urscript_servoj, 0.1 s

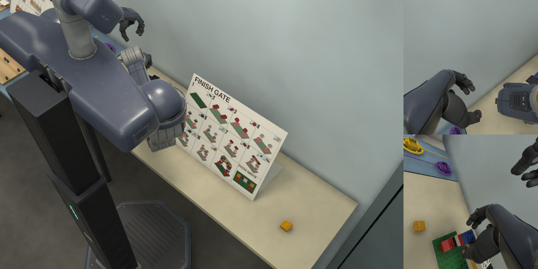R joints -58 34 -6 74 -11 -71 17, 367 257 165, 6 -2 -100, 70 72 3, 43, tips 15 18 124, 24 75 125, 6 75 125, -10 40 66, -21 39 59. L joints 76 40 -53 123 46 -101 4, 406 318 310, 0 0 -100, -100 9 0, 41, tips 15 -19 124, 24 -75 125, 6 -75 125, -10 -40 66, -21 -39 60. Torso joints 684. Base. Camera -324 -727 1328, 44 41 -80, 68 -73 -1
servoj([-1.0124, 0.5872, -0.0985, 1.2842, -0.1964, -1.2396, 0.2953]) # right
rq_move(141) # right
set_thumb([0.015, 0.018, 0.124]) # right
set_index([0.024, 0.075, 0.125]) # right
set_middle([0.006, 0.075, 0.125]) # right
set_ring([-0.010, 0.040, 0.066]) # right
set_little([-0.021, 0.039, 0.059]) # right
servoj([1.3263, 0.6942, -0.9173, 2.1512, 0.8112, -1.7700, 0.0614]) # left
rq_move(145) # left
set_thumb([0.015, -0.019, 0.124]) # left
set_index([0.024, -0.075, 0.125]) # left
set_middle([0.006, -0.075, 0.125]) # left
set_ring([-0.010, -0.040, 0.066]) # left
set_little([-0.021, -0.039, 0.060]) # left
set_torso([0.684])
set_base([0.000, 0.000, 0.0000])

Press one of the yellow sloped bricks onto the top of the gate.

servoj([-1.0139, 0.5885, -0.1166, 1.2204, -0.0933, -1.1469, 0.1798]) # right
set_middle([0.006, 0.076, 0.125]) # right
set_little([-0.021, 0.039, 0.060]) # right
set_thumb([0.015, -0.018, 0.124]) # left
set_little([-0.021, -0.039, 0.059]) # left
set_base([0.000, 0.000, 0.0001])
